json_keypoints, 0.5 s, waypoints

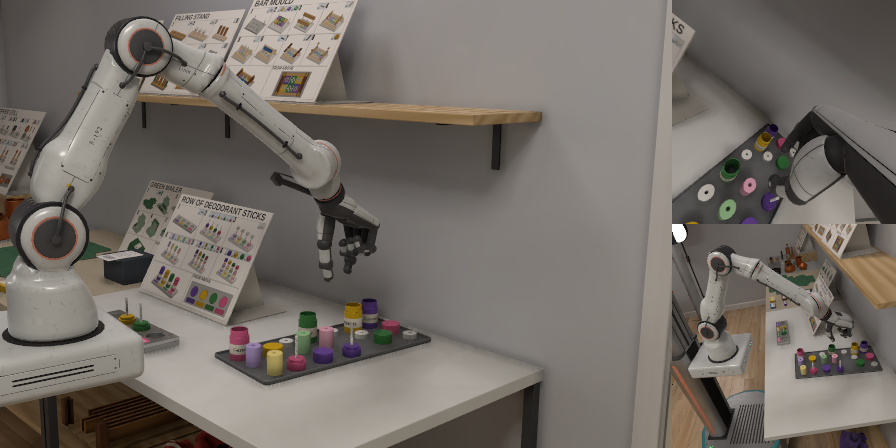R 693 26 186, 0 10 -99, 95 30 3, 28, tips 21 32 176, 21 102 179, 9 62 105, -14 57 94, -31 56 85. Base. Camera -337 -1416 626, 57 80 -19, 82 -58 1
{"arm": {"points": [692.9, 13.9, 305.5, 669.8, 19.0, 185.4, 715.9, 33.7, 186.9], "thumb": [21.3, 32.2, 176.5], "index": [21.2, 102.0, 178.5], "middle": [9.0, 61.9, 105.4], "ring": [-14.0, 57.1, 94.0], "little": [-30.5, 55.8, 85.0]}, "base": [0.0, 0.0, 0.000]}

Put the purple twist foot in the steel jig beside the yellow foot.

{"arm": {"points": [690.9, -46.2, 226.2, 667.7, -43.8, 106.1, 711.4, -23.6, 107.7], "thumb": [21.3, 32.0, 176.5], "index": [21.0, 101.3, 178.4], "middle": [8.9, 62.1, 105.8], "ring": [-14.0, 57.6, 93.3], "little": [-30.2, 55.9, 85.0]}, "base": [-0.1, 0.0, 0.000]}
